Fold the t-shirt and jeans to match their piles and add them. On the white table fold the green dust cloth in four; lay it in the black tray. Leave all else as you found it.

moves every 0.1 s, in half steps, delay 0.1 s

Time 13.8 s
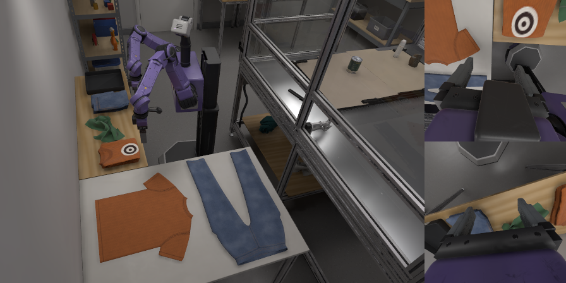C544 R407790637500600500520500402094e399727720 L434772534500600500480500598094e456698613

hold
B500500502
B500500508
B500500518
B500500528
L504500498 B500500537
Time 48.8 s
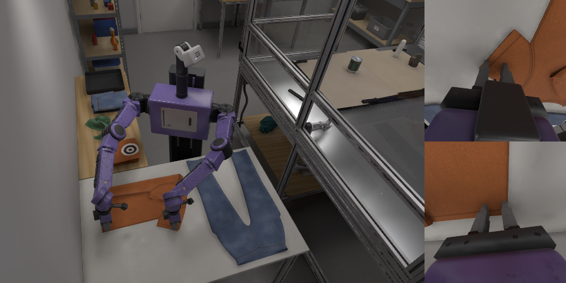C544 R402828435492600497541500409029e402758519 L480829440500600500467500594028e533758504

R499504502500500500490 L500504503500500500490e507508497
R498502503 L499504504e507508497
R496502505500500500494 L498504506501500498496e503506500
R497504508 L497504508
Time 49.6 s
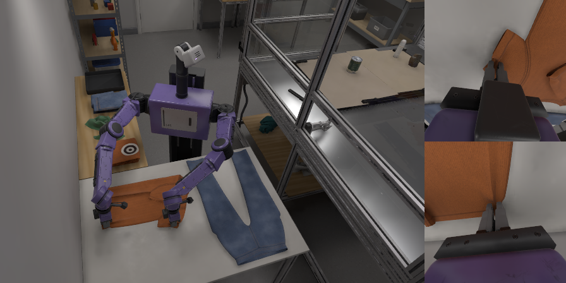C544 R402828437492600496541500409004e399756520 L480829442500600500467500594005e534759504

R496504505 L497504508
R495504506 L498504506
L498504506
R496504505
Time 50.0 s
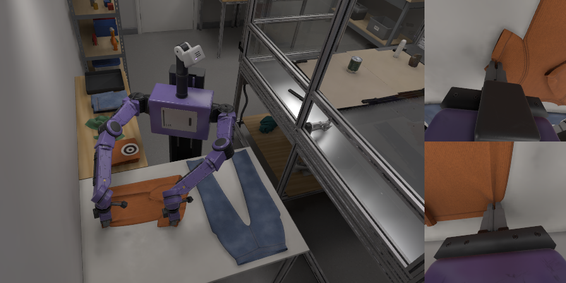C544 R402828438492600496541500409004e397754521 L480829443500600500467500594005e535758504

hold
hold
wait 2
R499498502 L498486503
R499494502 L498468506
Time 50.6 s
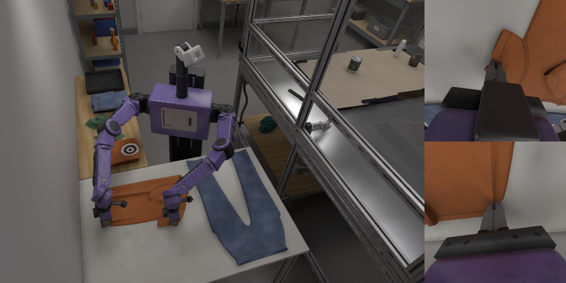C544 R401828438492600496541500409004e397754521 L479829443500600500467500594005e535758504

R499490502 L496452512
R498486503498500499500 L496446519498500499500
R498486506492500497500 L493448527491500496500
R497486508485502494500 L489452532483500493500
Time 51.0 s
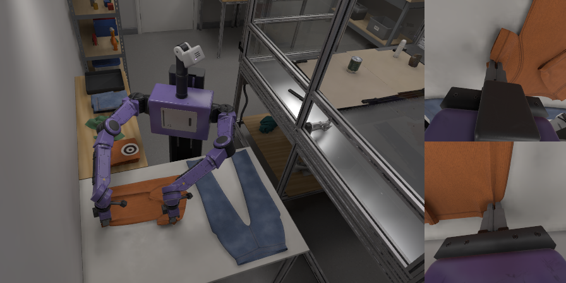C544 R401827439492600496541499409004e395752522 L479821445500600500467500594004e537752505

R496488512479502492500 L486456539479500492500
R496486512475504490500 L483458547476500492500e525448513
R497488515475502490500 L482464552476500492500
R497490515475502490500 L483468554476500492500
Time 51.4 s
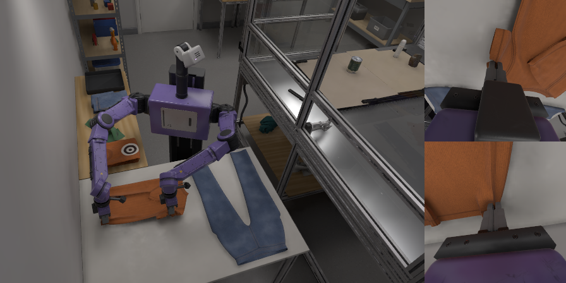C544 R401825440496599486540489409004e387747527 L477815451504599489467512594004e541744506

R495492516477502491500e447474543 L481476558477500491500
R494494515477504491500e451480541 L481480560477500491500
R494494515477504491500e452484542 L479486564477500491500
R495494516475504490500e452488542 L479490564476502492500
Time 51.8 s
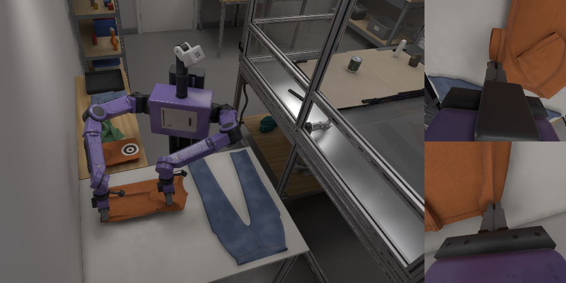C544 R400824443501596472537474411004e377742534 L474810460509596475468527591004e542736510

R494496518475502490500 L476498564476502492500
R493498517475502490500 L477504562477500491500
R493500517477502491500 L478510561477500491500e458470521
R494500515477502491500 L479514559477500491500e453474520
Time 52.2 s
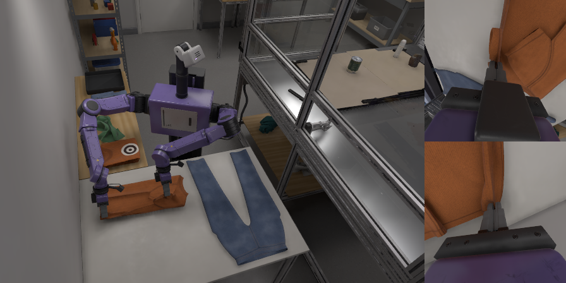C544 R399823446507590457533457416004e368741543 L469809472514590460470543585004e536727514

R494502515477502491500 L483520554476500492500
R498502513475504490500 L485524551476500492500
R496504512475504490500 L486528544476500492500
R497504510475502490500 L486532539477500491500
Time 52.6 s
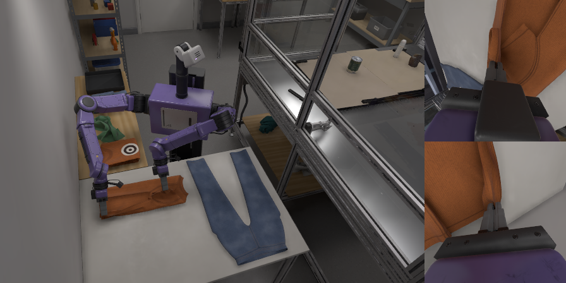C544 R398823448510583445529445422004e362741549 L466813482518583447473556578004e526723518

R497504508476502492500 L488536533477500491500
R497506508477502491500 L492540529479500492500e432508520
R499504504480502493500 L493542520482500494500e441516514
R501506506487502493500 L496540512486500495500e454520506
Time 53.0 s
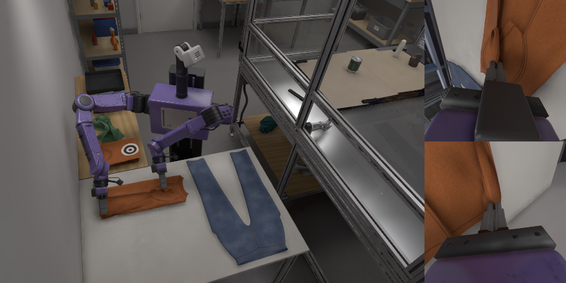C544 R397824449513575435525434429004e359743552 L464818487522575438475566571004e517723521

L497530508
hold
R500500500
hold
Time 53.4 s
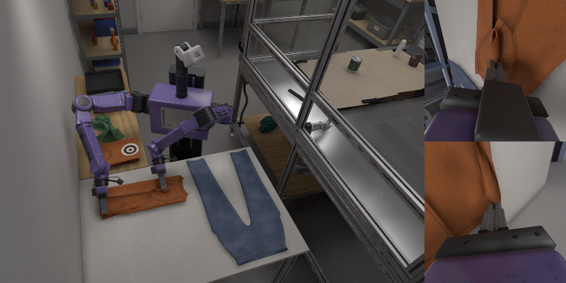C544 R397824450515571431523430433004e357746555 L464824488524571433477571567004e511726522

hold
hold
R498502506 L497500510
R496502512 L494500523
R495502514 L494500523e492502504
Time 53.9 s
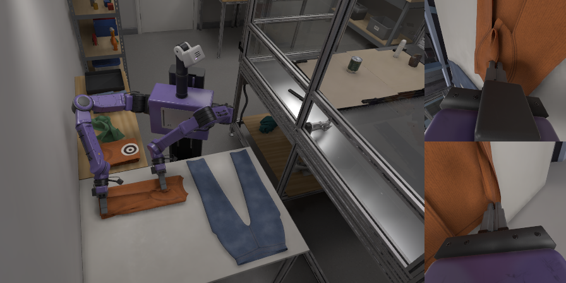C544 R397825450515571431523430433004e357746555 L464824489524571434477570567004e511726522

R496500509499500502514 L494500515499500502514e501506496
R498500506 L497500508e505508494
R499500504 L498500506e502504497
R500500507 L499500509
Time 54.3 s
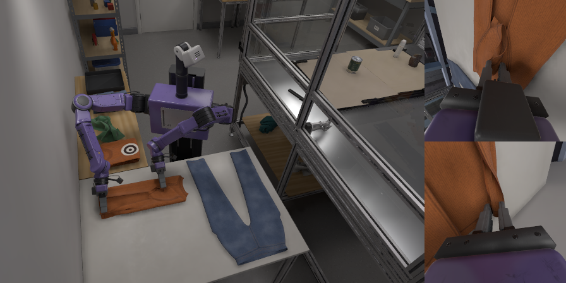C544 R396825452514571431523429433018e356747556 L462824492523571433476571567018e510726522

R497498515 L497498515
R487498538 L487498538501500498500e492508497
R478494561503500500504 L479494559503500500505e488510499
R479492564512500504500 L479492564512500504500e505510489
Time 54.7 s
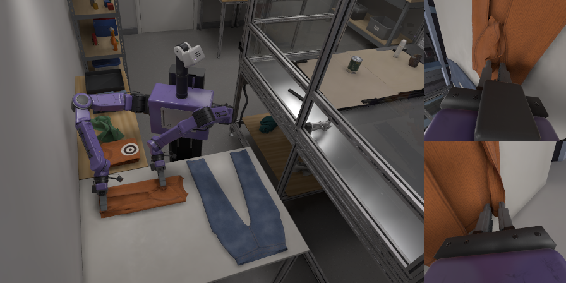C544 R395825456514571431523429433019e354747559 L461823495523571434477570567018e509726522

R486486554524500508503 L484486550521500508503
R499482536532500511500 L492482531532500511500
R506476526536500511500 L499480519535500513500
R509472521536500511500 L499476514536500511500
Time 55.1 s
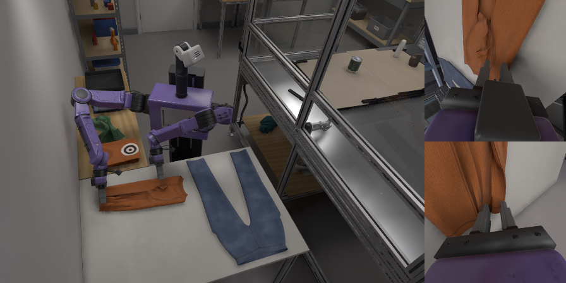C544 R393822465511581442526441423025e353741565 L459821504519581445473558577025e515727519

R509466521536500511505 L498470513535500513505
R513460519536500511500 L497466510533500512500
R517458515533500512500 L500464507533500512500e564512477
R516468509524500508500 L500474503524500508500e545512483
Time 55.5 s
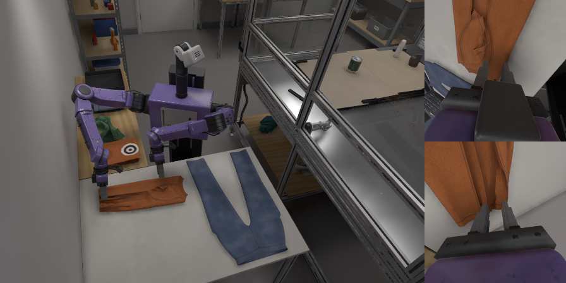C544 R394817468505590458529458414030e357735562 L458816506514591460470542586030e523728516

hold
R503496502 L500496500
L499500502
hold
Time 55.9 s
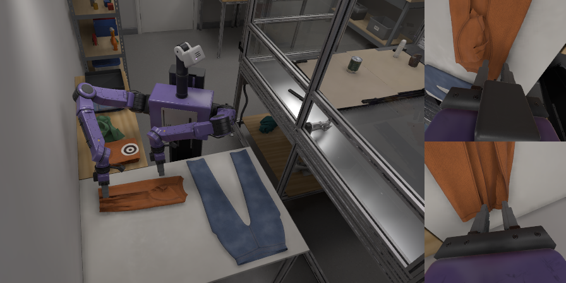C544 R396814469503594465530466411030e361731559 L458813506511594468469534589030e529729514

hold
hold
hold
R500500500 L502500501
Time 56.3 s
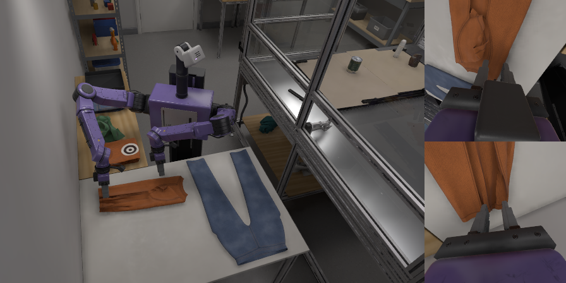C544 R396814469503594465530466411030e361731559 L458813506511594468469534589030e529729514

hold
hold
L500500500
hold
hold
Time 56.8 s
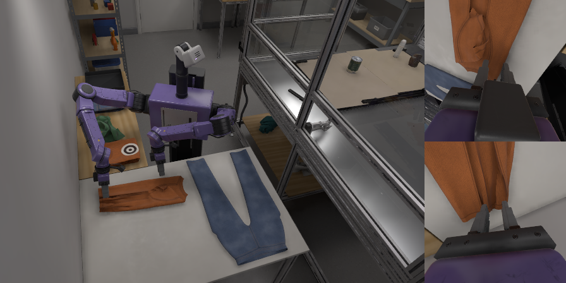C544 R396814469503594465530466411030e361731559 L459813506511594468469534589030e529729514

R497500488510498503495 L506500482508500503495
R494502474519498504491 L510502463518500506491
R497504460528498503500 L517504446526500509500
R500508453530498502496 L519506440527500510495e556548474
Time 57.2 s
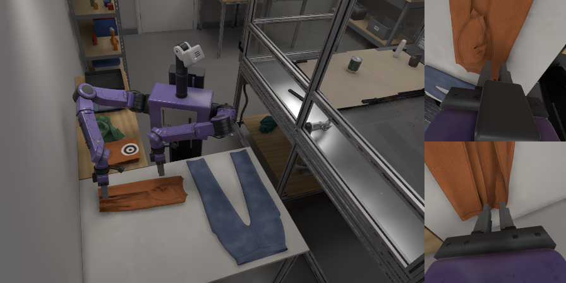C544 R395813467502595469531470410021e363731556 L459813504510595471469531590021e532730512

R502508450529498501500 L519506440527500510500e552550476
R504510451528498503495 L518508441527500510496e545552478
R505512449528500503500 L518508441527500510500e537548483
R509518447528500503497 L520514438526500509497e531546485
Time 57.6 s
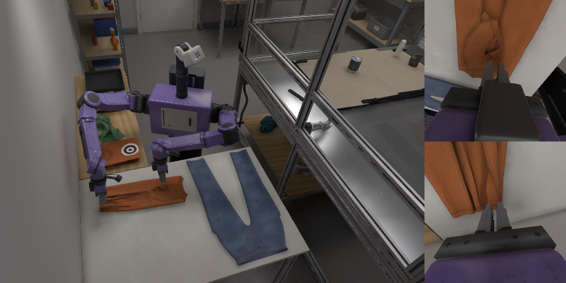C544 R395815459501599486532486406012e372733543 L462814494505599487468513594012e540739508

R513524438520500502500 L524520433518500506500e521544488
R518532434512498501500 L524530433512500504500
R512546452 L518544451
R505552479 L509550474
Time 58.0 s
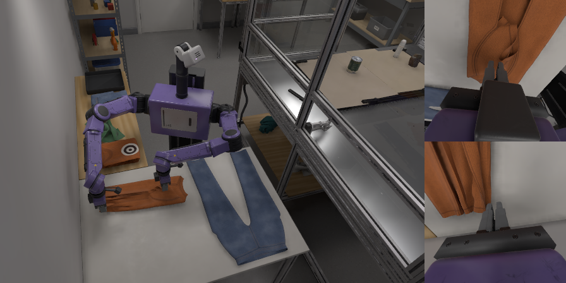C544 R398820448500600500533500406008e388744527 L466818482500600501467500595009e545748506

R492540514 L497540508
R484520535497502500503 L488522533497500500503
R479504549500502500503 L484506550497500500503e493496500
R480498555500500500496 L482500556497500500496e494494501
